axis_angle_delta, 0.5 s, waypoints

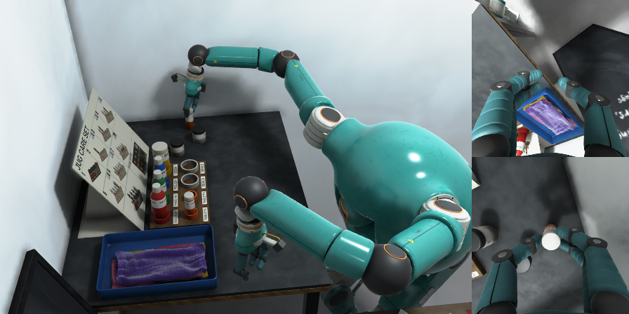R 330 -742 82, 17 -15 -97, -66 -75 0, 20, tips 0 -20 145, 12 17 146, -12 19 147. L 523 77 164, 1 0 -100, 88 48 0, 24, tips 0 21 145, 12 -20 146, -12 -21 146. Base. Camera 900 772 1110, -35 -71 -61, -89 46 -3

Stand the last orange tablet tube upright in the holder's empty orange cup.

right position: 0.3 0.5 3.9; rotation: 0.42 -0.27 -0.87 0.9; gripper: 0.6; thumb: 0.0 1.2 -0.4; index: 0.0 -0.8 -0.3; middle: 0.0 -1.2 -0.4
left position: 0.0 0.0 0.0; rotation: 0.32 0.26 0.91 0.5; gripper: 2.4; thumb: 0.0 0.1 0.0; index: 0.0 0.0 0.0; middle: 0.0 -0.1 0.1
base: 0.0 0.0 0.0
